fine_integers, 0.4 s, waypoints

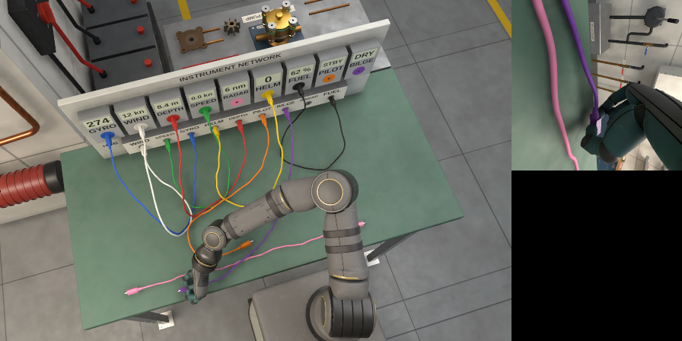R 238 357 9, 13 71 -70, -99 6 -12, 3, tips 16 29 91, 15 50 91, 6 38 53. Base. Camera 67 196 1181, 35 -10 -93, -29 -96 -1
23787,35685,919,-17032,17213,5928,257,1565,2858,9064,1528,4974,9127,557,3775,5252,0,0,0

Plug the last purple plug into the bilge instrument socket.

27414,28702,5266,-16358,18569,4722,0,1541,3652,8563,1624,4174,8727,558,3781,5236,-2,-33,0
